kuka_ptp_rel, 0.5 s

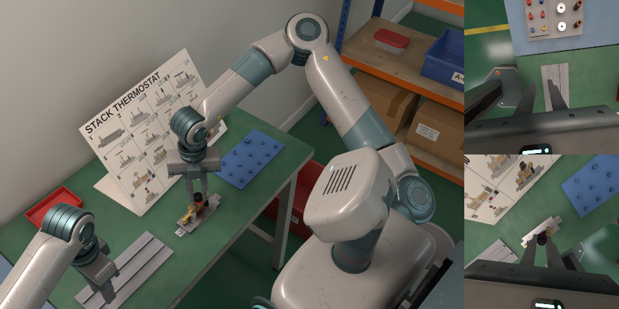R joints 119 16 -110 112 -67 71 125, 496 -8 85, 0 0 -100, -63 -78 0, 22. L joints 112 66 -92 131 109 -98 -14, 424 326 117, -1 0 -100, 99 15 -1, 33. Torso joints 554. Base. Camera -79 407 1026, 49 -46 -74, -69 -72 -1

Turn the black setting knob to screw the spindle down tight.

R: PTP_REL {A1 -0.16, A2 -0.01, A3 0.05, A4 -0.24, A5 0.06, A6 0.24, A7 3.45}
R: GRIP(32.3)
L: PTP_REL {A1 -0.02, A2 -0.06, A3 -0.02, A4 -0.05, A5 -0.01, A6 0.00, A7 0.00}
